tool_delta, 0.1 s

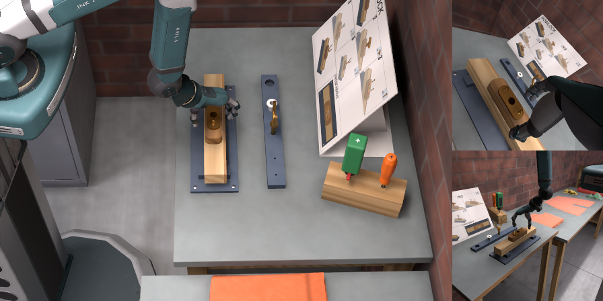R -30 1477 1125, 0 100 0, 94 0 35, 72, tips 15 4 125, 24 90 125, 6 90 125. Camera 1603, 0 82 57, 100 0 0

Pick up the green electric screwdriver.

R488513466492500503499t500500500i500500500m500500500
